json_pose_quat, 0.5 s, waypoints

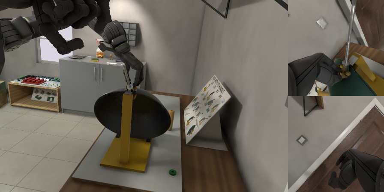R 602 -278 509, 64 0 -77, 77 0 64, 11, tips 14 23 91, 14 56 92, 5 36 62, -8 34 55, -17 33 50. L 565 215 314, 0 0 -100, -98 21 0, 5, tips 12 -30 104, 18 -48 107, 3 -46 105, -11 -40 103, -23 -42 92. Base. Camera 701 -532 538, -11 94 -33, 99 15 8
{"right": {"position": [0.602, -0.278, 0.509], "rotation": [0.242, 0.665, 0.665, 0.239], "gripper": 0.011, "thumb": [0.014, 0.023, 0.091], "index": [0.014, 0.056, 0.092], "middle": [0.005, 0.036, 0.062], "ring": [-0.008, 0.034, 0.055], "little": [-0.017, 0.033, 0.050]}, "left": {"position": [0.565, 0.215, 0.314], "rotation": [0.000, 0.627, -0.779, 0.001], "gripper": 0.005, "thumb": [0.012, -0.030, 0.104], "index": [0.018, -0.048, 0.107], "middle": [0.003, -0.046, 0.105], "ring": [-0.011, -0.040, 0.103], "little": [-0.023, -0.042, 0.092]}, "base": [0.000, 0.000, 0.000]}

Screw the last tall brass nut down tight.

{"right": {"index": [0.015, 0.055, 0.092], "ring": [-0.008, 0.034, 0.054], "little": [-0.018, 0.033, 0.050]}, "left": {"position": [0.565, 0.215, 0.324], "rotation": [0.000, 0.647, -0.763, 0.000], "gripper": 0.012, "thumb": [0.012, -0.026, 0.104], "index": [0.017, -0.052, 0.106], "middle": [0.003, -0.050, 0.104], "ring": [-0.011, -0.043, 0.103], "little": [-0.023, -0.046, 0.092]}}
